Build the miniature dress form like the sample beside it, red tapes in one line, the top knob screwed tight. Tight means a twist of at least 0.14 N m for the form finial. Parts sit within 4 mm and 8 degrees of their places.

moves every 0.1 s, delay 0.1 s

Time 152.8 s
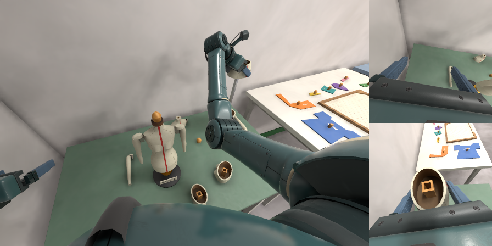C545 R561573407566562543554501416079e526579319 L387597300477557579596500528110e409606194 E479545

R499505500
R500505500
R500506500
R500506500
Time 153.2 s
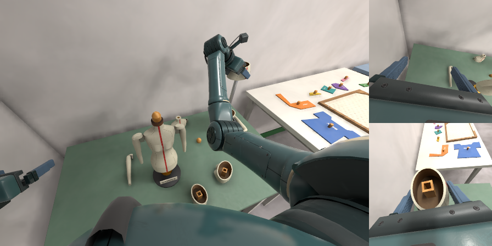C545 R561575407566562543554501416079e527581318 L387597300477557579596500528110e409606194 E479545

R500505500
R500505500
R500505499
R500504499
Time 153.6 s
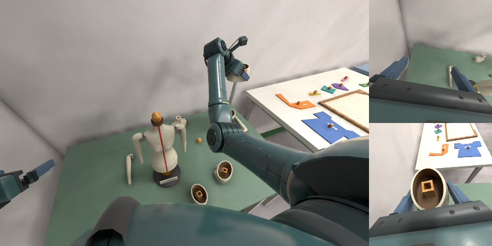C545 R561578407566562543554501416079e527582318 L387597300477557579596500528110e409606194 E479545

R500502500
hold
hold
hold
